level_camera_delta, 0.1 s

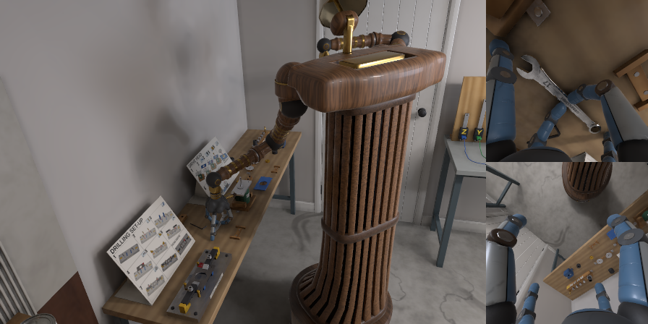R 425 664 2077, 0 100 0, -94 0 33, 195, tips 0 -110 179, 109 0 179, 0 109 179, -109 0 179. L -227 1193 1589, 0 100 1, 97 0 -23, 11, tips 0 15 162, 135 0 167, 0 -16 162, -137 0 165. Base. Camera 1195, -4 46 89, 100 8 0

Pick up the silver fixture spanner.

R500500500500500500500 L500498500499500500489t500498498i500500500m500503497r507500505 B500500500
